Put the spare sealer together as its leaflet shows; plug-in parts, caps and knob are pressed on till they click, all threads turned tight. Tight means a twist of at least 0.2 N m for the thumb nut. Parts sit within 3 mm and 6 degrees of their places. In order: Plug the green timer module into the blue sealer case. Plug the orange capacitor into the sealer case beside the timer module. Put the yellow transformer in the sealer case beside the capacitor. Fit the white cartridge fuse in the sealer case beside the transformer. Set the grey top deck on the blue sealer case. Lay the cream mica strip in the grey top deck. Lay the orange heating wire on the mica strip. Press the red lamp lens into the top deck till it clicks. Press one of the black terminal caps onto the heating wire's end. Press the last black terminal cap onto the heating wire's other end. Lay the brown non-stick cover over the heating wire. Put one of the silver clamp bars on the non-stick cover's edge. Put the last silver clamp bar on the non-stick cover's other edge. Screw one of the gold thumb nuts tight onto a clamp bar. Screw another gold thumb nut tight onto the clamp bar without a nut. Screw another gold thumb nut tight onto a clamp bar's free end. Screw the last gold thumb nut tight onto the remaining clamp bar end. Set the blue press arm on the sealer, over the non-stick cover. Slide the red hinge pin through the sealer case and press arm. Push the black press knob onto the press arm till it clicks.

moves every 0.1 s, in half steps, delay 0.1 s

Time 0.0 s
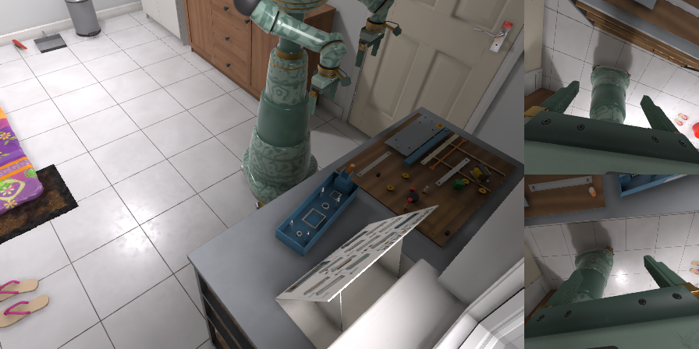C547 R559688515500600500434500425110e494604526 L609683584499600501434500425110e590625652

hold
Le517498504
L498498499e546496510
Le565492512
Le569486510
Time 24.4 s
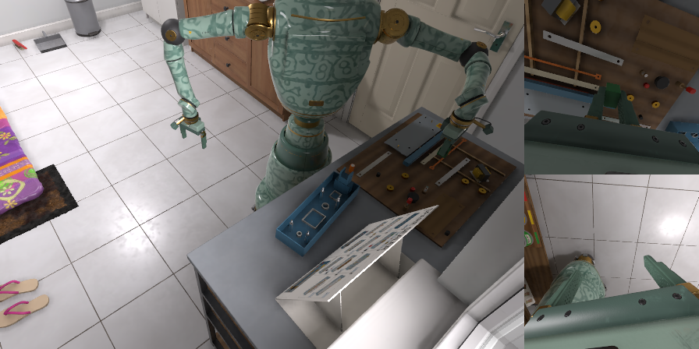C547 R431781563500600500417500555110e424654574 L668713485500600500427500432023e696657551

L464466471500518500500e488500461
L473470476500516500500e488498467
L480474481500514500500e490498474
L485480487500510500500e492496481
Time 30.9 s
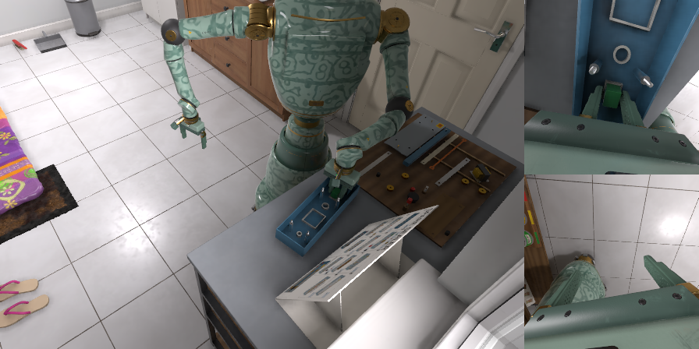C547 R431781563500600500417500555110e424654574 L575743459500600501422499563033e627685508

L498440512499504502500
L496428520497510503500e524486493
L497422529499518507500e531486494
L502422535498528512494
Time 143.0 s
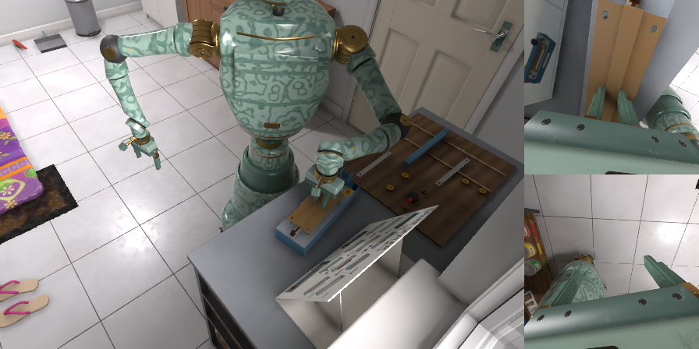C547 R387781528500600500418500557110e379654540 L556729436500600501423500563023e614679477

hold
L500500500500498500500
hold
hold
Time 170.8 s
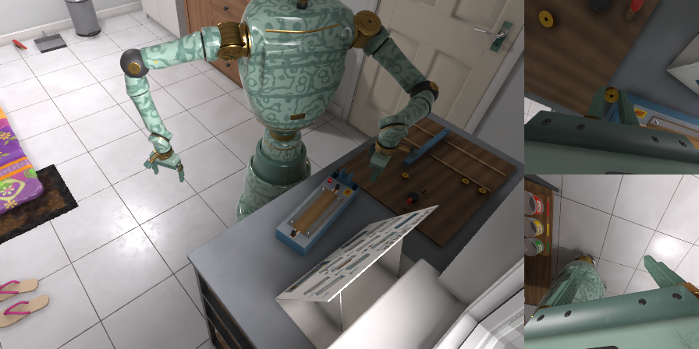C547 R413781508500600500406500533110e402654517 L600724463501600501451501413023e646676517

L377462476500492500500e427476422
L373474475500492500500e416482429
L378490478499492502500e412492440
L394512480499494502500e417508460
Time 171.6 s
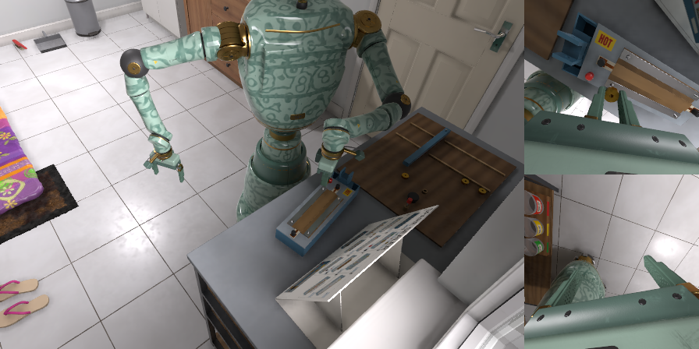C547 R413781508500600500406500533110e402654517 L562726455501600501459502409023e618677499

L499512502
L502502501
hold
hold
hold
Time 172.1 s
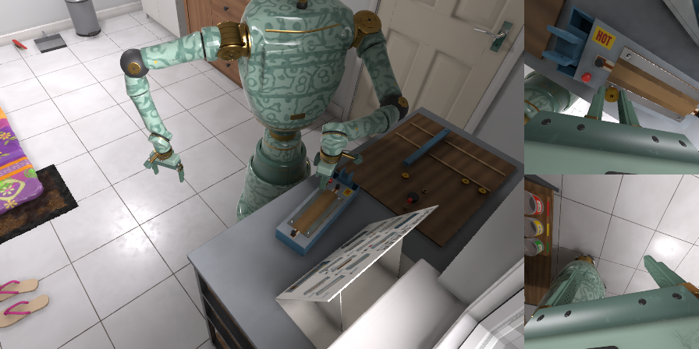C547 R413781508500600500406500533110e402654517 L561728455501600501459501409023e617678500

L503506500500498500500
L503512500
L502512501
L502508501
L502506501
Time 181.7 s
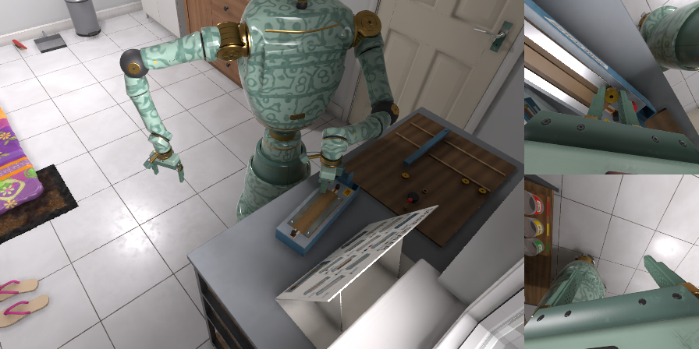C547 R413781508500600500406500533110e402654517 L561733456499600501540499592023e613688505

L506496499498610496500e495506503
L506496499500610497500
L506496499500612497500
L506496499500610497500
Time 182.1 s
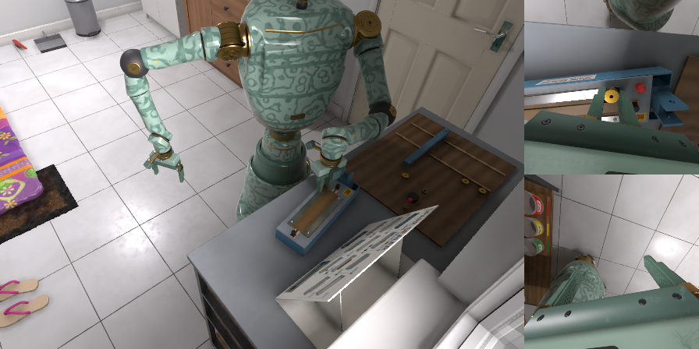C547 R413781508500600500406500533110e402654517 L562733456500600501594500533023e612690506

L504496498500608497500e495506503
L504496498500610497500
L504496498500610497500
L504498498498612499500
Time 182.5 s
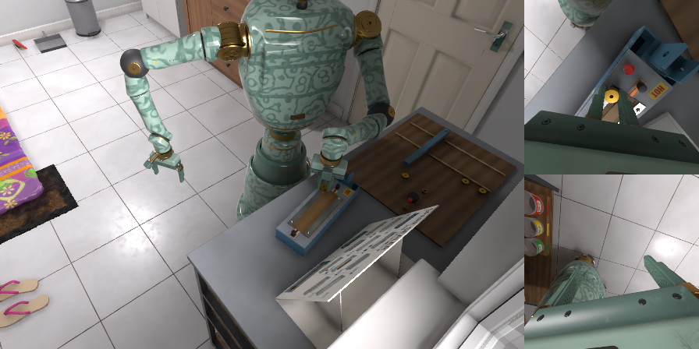C547 R413781508500600500406500533110e402654517 L562733456500600501589500453023e611691506

L504498498498612499500e493506505
L504498498500604497500
L503498500500580497500
L503498500498552499510
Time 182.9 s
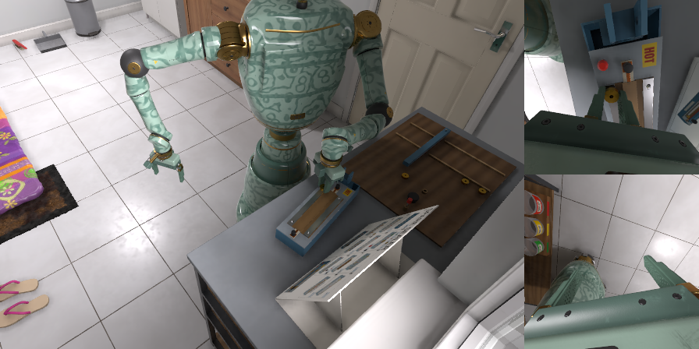C547 R413781508500600500406500533110e402654517 L562733456500600501530501405023e610692507

L503498500500524500509
hold
hold
L499498502498492499500
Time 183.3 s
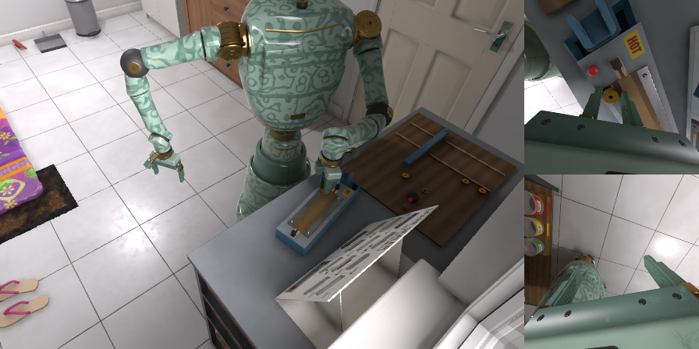C547 R413781508500600500406500533110e402654517 L562732455500600501514501401032e610691507

L499498502500452500500e497502500
L500500500500406500500
L500500500499384502500
L502498501499382502500
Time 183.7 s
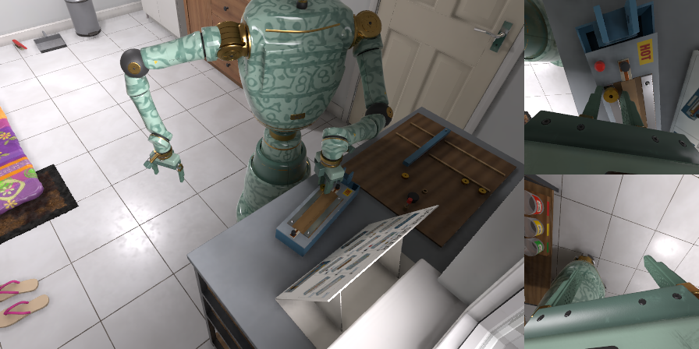C547 R413781508500600500406500533110e402654517 L562732455501600501558500418032e610691506

L502498501500382500500e504498498
L500498500500380500500
L499500502499382502500
L500500500499380502500
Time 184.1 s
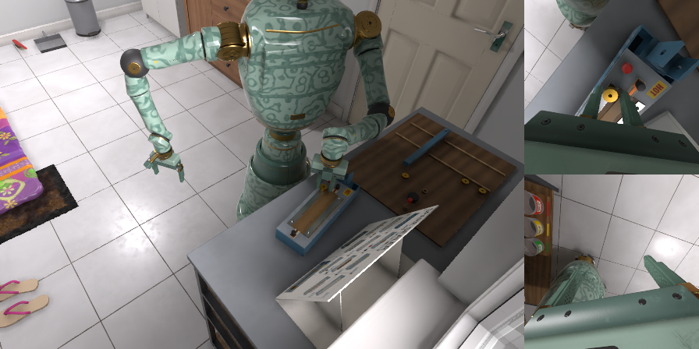C547 R413781508500600500406500533110e402654517 L562732455501600501600499494032e612690506

L500500500500382500500e503494497
L500498500500382500500
L500498500500382500500
L502498501500382500500e504496498
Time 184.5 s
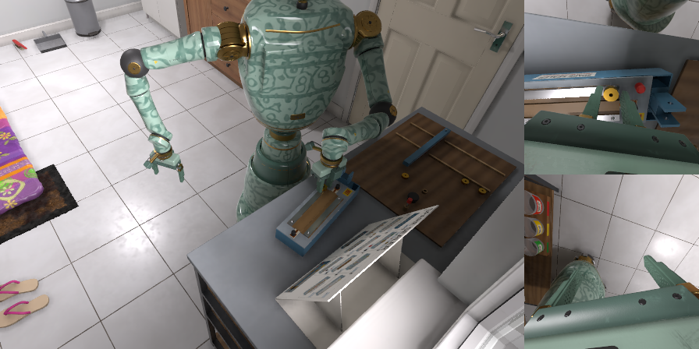C547 R413781508500600500406500533110e402654517 L562732455501600500568499573032e613688505

L502500501499380502500
L499500502499380502500
L500498500500382500500
L500498500500382500500e503492497
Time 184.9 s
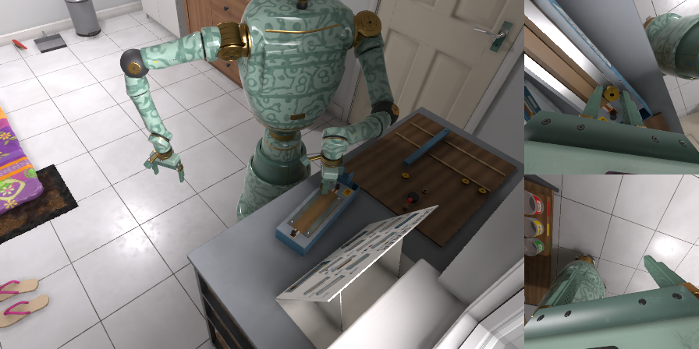C547 R413781508500600500406500533110e402654517 L562732455501600500485500599032e614687504

L500500500499382502500
L499500502499380502500
L500498503499382502500
L500498500499382502500e505494497
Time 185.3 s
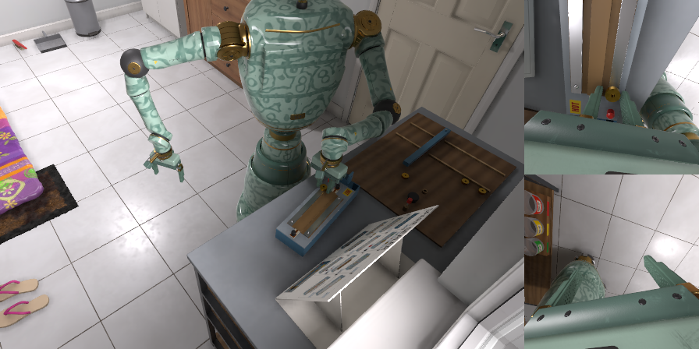C547 R413781508500600500406500533110e402654517 L562732455501600500414501551032e615685503

L502500501499380502500
L500500500500382503500
L500498500500380503500
L502498501500386500500e503494497
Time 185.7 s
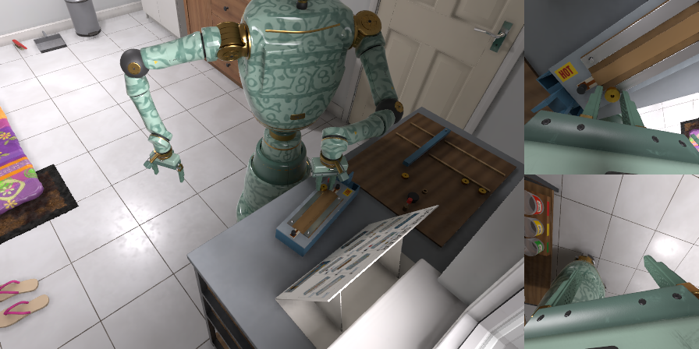C547 R413781508500600500406500533110e402654517 L562732455501600500407501464032e616683502

L500498503500416500500
L499500502499448502468
L500500500499476502500
hold
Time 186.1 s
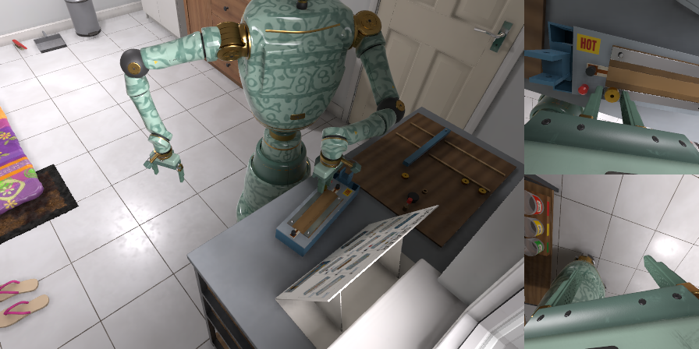C547 R413781508500600500406500533110e402654517 L562732455501600500439500421023e617682502

hold
hold
hold
L502500501501546498500
L502500501501592498500
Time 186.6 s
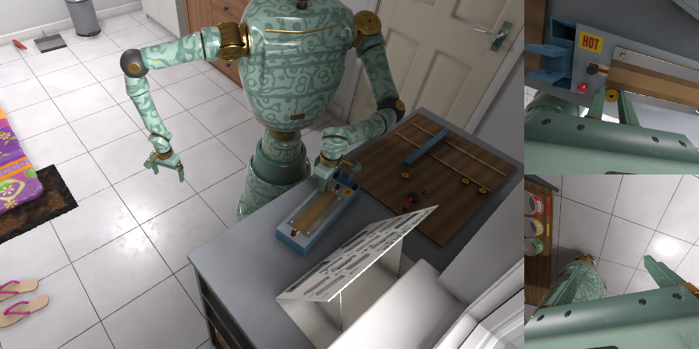C547 R413781508500600500406500533110e402654517 L562732455500600500430500428023e617683502

L502500501501610498500
L502500501501610498500e492512506
L502500501501610498500
L503500503500608497500
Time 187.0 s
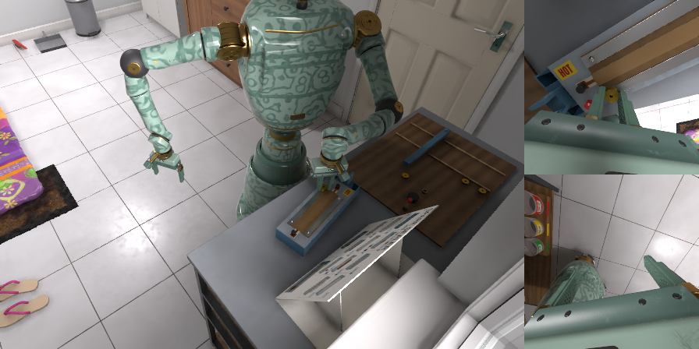C547 R413781508500600500406500533110e402654517 L562732455500600500400500503023e615685503

L503500503500608497500
L504500501500610497500e492508504
L504500501501612496500
L504500501501610496500
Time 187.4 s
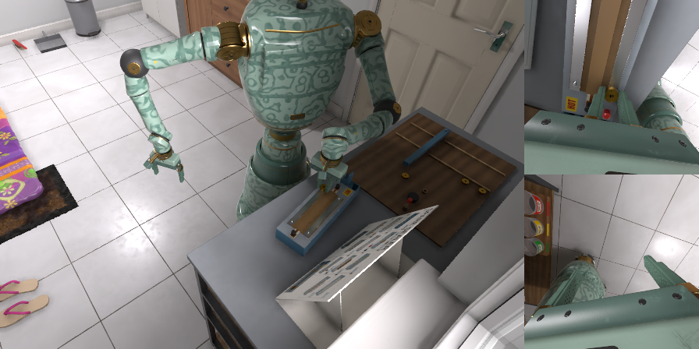C547 R412781508500600500406500533110e402654518 L562732455500600500434500575023e614686504

L504500501500610497500e495510503
L504500501500610497500
L504500501500610497500
L506500499500612497500
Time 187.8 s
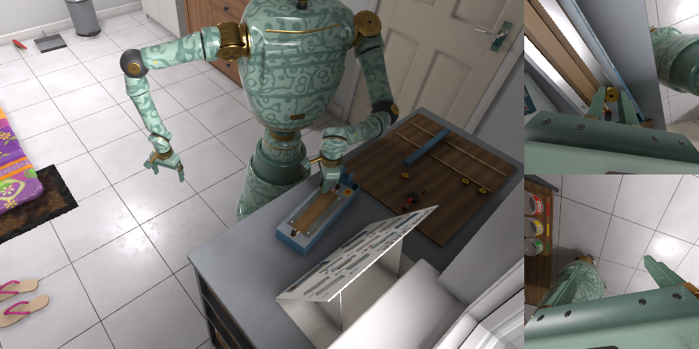C547 R413781508500600500406500533110e402654517 L561732456500600500510499600023e613688504

L506500499500610497500e493508505
L506500499500610497500
L506500499500612497500
L506500499500608497500
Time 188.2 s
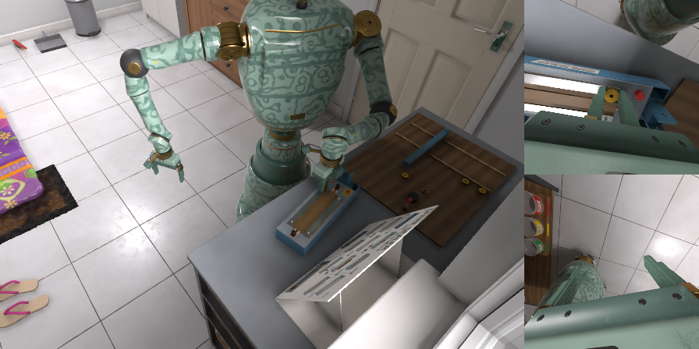C547 R413781508500600500406500533110e402654517 L562732456500600501580500559023e612689505

L504500498500608497500e493508505
L504500498500610497500
L504500498500610497500
L504500498500610497500
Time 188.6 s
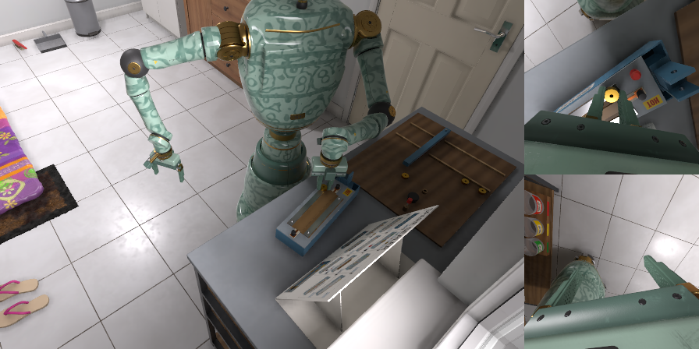C547 R413781508500600500406500533110e402654517 L562732456500600501598500482023e612690506

L504500498500612497500e493508505
L504500498500610497500
L504500498498610499500
L504500498498604499500
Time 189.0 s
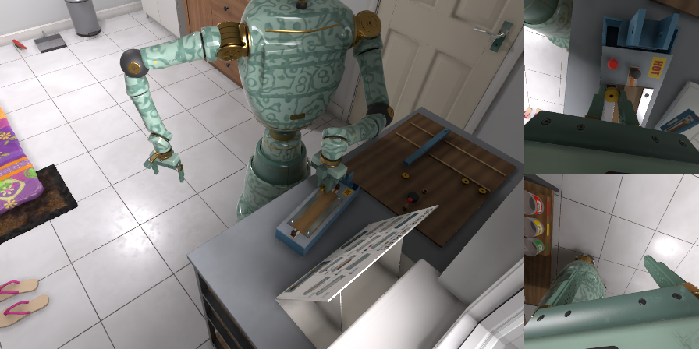C547 R413781508500600500406500533110e402654517 L562732456500600501553501415023e610691507

L503500500498580499500
L503500500498550499510e495506503
L503500500498524499509
hold
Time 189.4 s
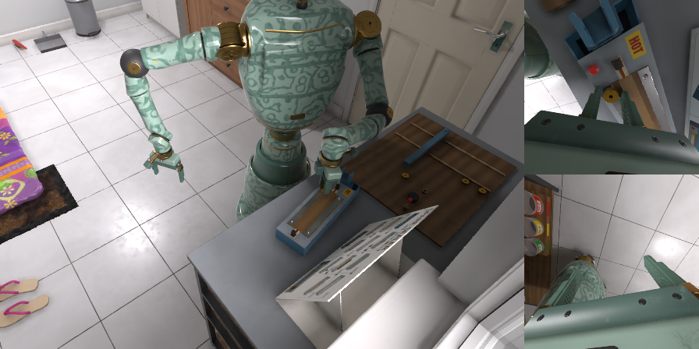C547 R413781508500600500406500533110e402654517 L562733456500600500514500401032e610692507

hold
L500500500500492500500
L500500500500454500500
L500498500500412500500
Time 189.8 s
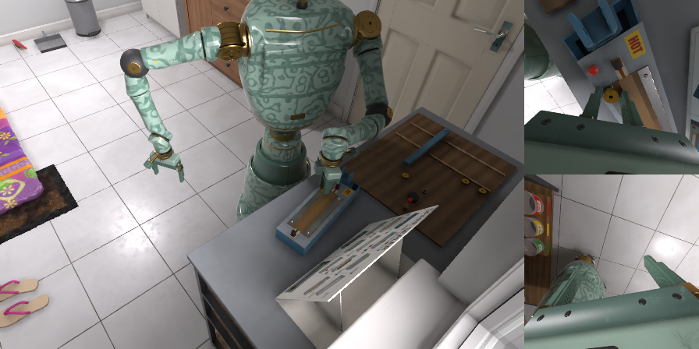C547 R413781508500600500406500533110e402654517 L562733455501600500528500404032e610692507

L500498500500394500500
L500500500499388502500e501498498
L500500500499390502500
L499498502499390502500
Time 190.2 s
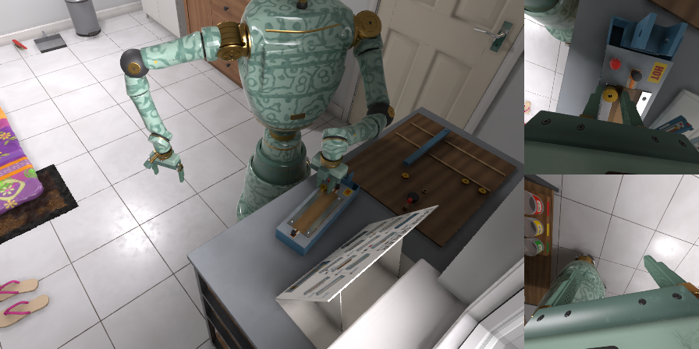C547 R413781508500600500406500533110e402654517 L562733455500600500589500454032e611691506

L502498501500388500500
L502498501500390500500e503498497
L499500502499390502500
L499500502499390502500
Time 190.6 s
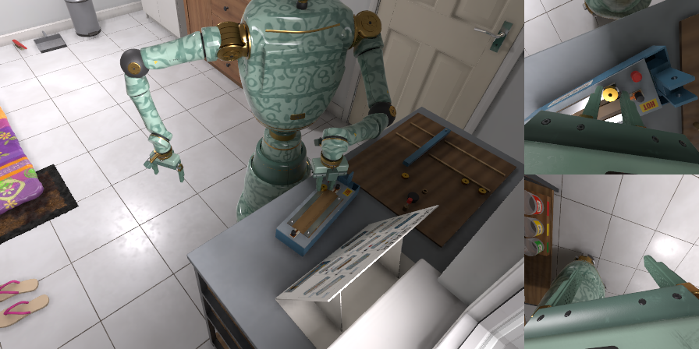C547 R413781508500600500406500533110e402654517 L562733455500600500594500534032e612690506

L500500500500388500500
L500498500500390500500e501494498
L500498500500390500500
L502500501499390502500
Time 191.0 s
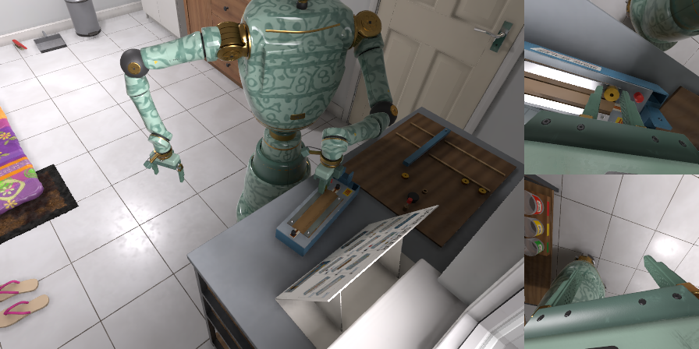C547 R413781508500600500406500533110e402654517 L562733455501600500538499593032e613688505

L502500501499388502500
L502500501500388500500e503496497
L500498500500390500500
L497498500499392502500
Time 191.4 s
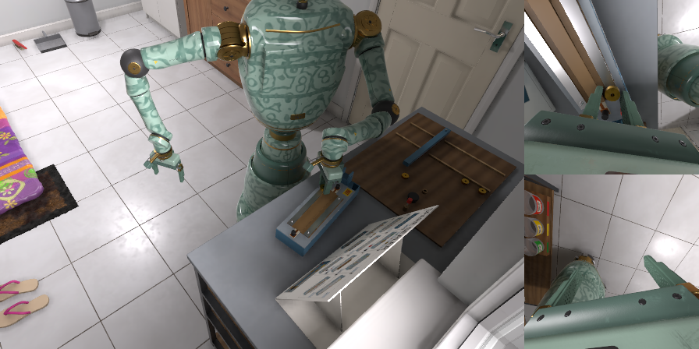C547 R413781508500600500406500533110e402654517 L562733455501600500456500590032e614687504

L499498502499390502500
L502500501500390503500e504496498
L500498500500388503500
L500500500500394500500
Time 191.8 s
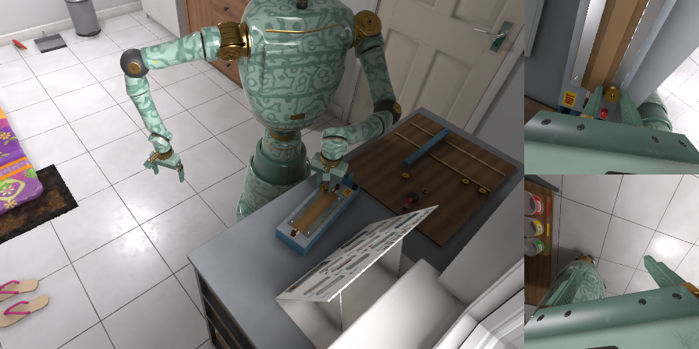C547 R413781508500600500406500533110e402654517 L562733455500600501404500529032e615685503

L502500501500420500500
L502500501499450502500
L500498500500476500500
hold
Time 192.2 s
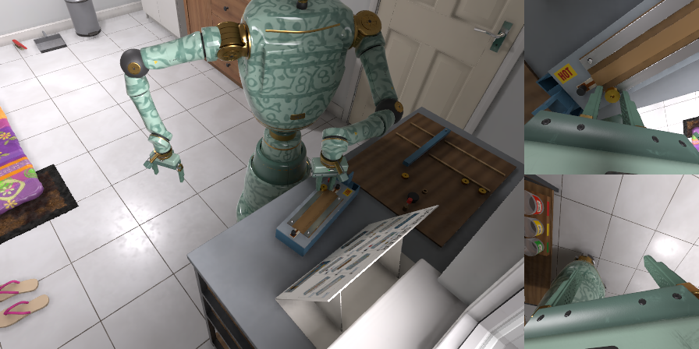C547 R413781508500600500406500533110e402654517 L562733455501600500401501486032e616684503

L499498502500500500500
L502500501499502502468
L502500501
hold
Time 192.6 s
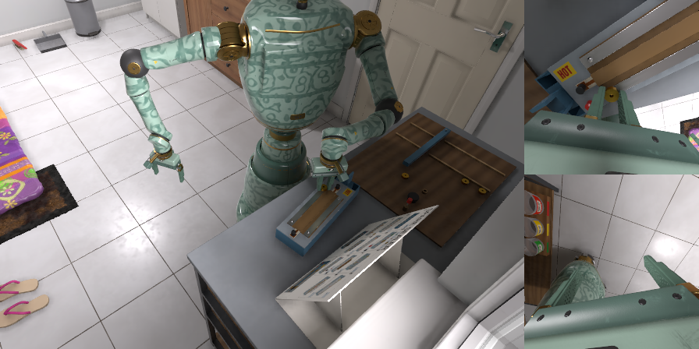C547 R413781508500600500406500533110e402654517 L562733455500600500401500487023e616684503

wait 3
L503500500501546498500e495508503
L503500500501594498500
L503500500500612497500
L503500500500612497500
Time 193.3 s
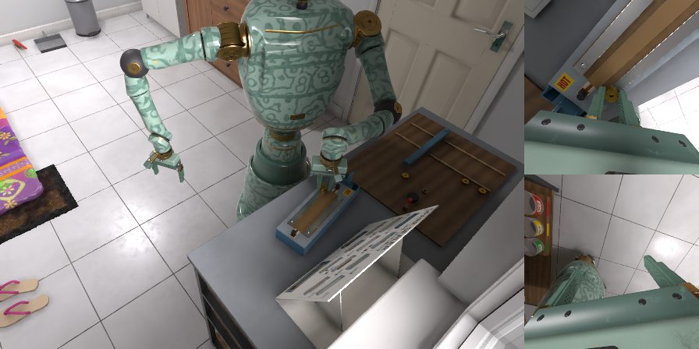C547 R413781508500600500406500533110e402654517 L562733455500600501405500530023e615685503

L503500500500614497500e493510505
L503500500500614497500
L503500500500612497500
L503500500500612497500
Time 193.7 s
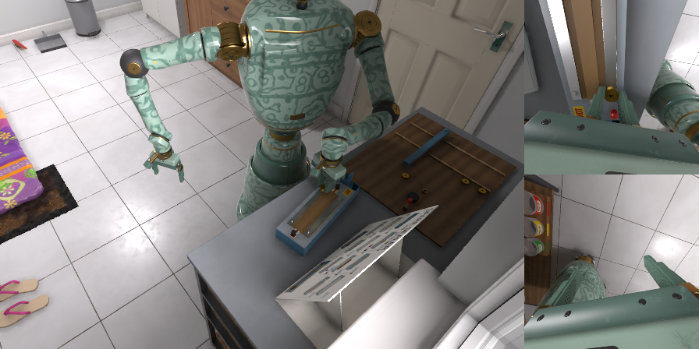C547 R413781508500600500406500533110e402654517 L562733456500600501459500591023e614687504

L503500500501614498500e495510506
L503500500501612498500
L503500500498612499500
L503500500498612499500
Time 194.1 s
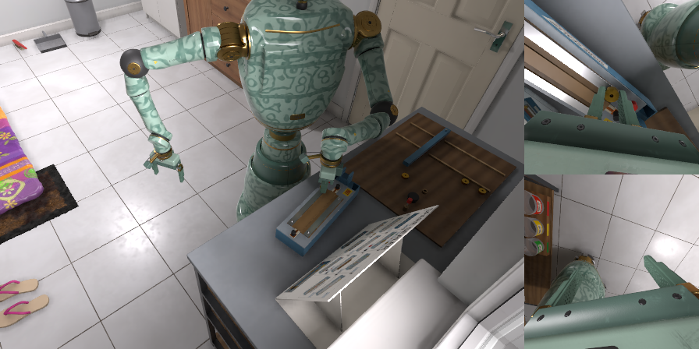C547 R413781508500600500406500533110e402654517 L562733456500600501541499591023e613689505

L503500500500612497500e493508505
L503500500501614498500
L503500500501616498500
L503500500500616500500
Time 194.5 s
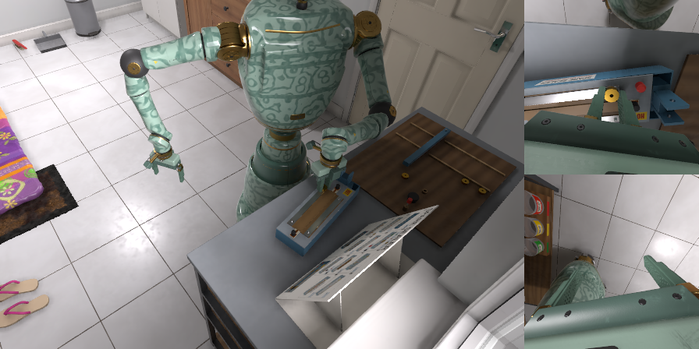C547 R413781508500600500406500533110e402654517 L562733455500600501595499531025e612690505

L503498503498614499500e495508506
L503498503500610497500
L504500501501582498500
L503500500500552500500
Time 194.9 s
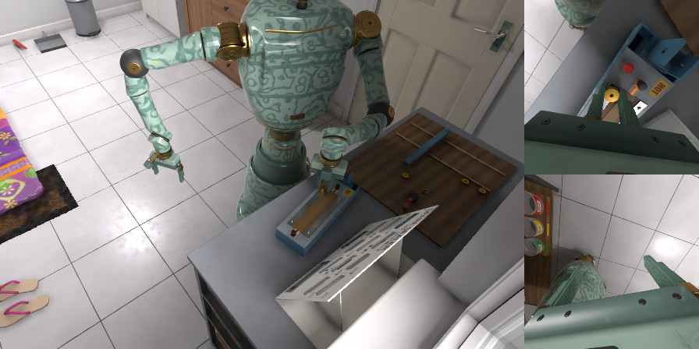C547 R412781508500600500406500533110e402654517 L562733456501600501588500453025e611691506

L503500500500526500500
hold
hold
L503500500498500499510
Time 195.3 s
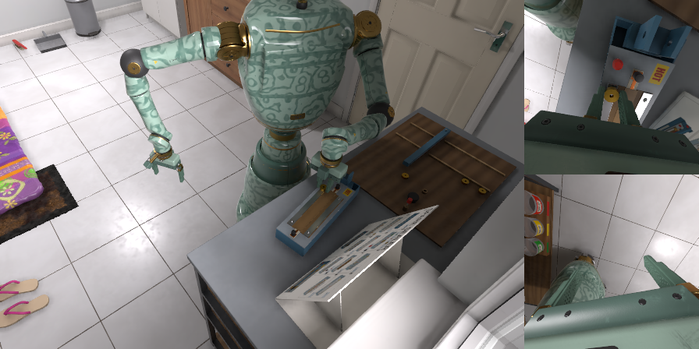C547 R413781508500600500406500533110e402654517 L562733456500600501579500439025e611691506

hold
hold
hold
L500496500
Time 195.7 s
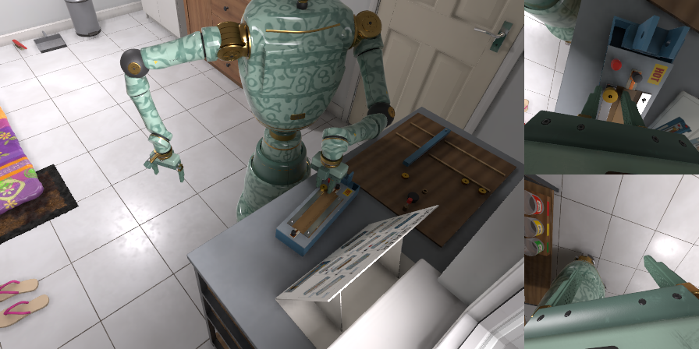C547 R413781508500600500406500533110e402654517 L562733456501600500579499439035e611691506

L500488500
L502476501
L509460505500496500500
L521448509500490500500
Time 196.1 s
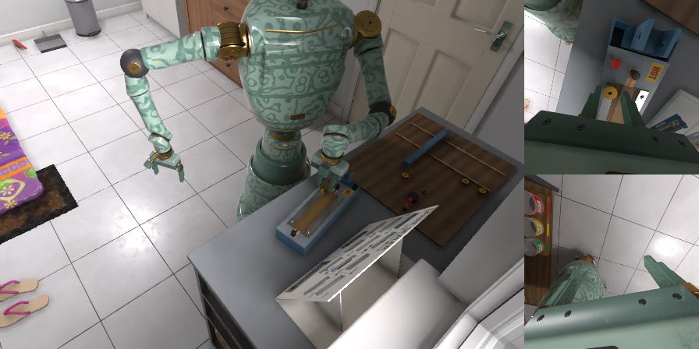C547 R413781508500600500406500533110e402654517 L563728456501600500580500440035e613688505

L541450516500474500500
L556460520502458501500e563472505
L565474522502448501500e565478515
L569484523502440501500e569478520
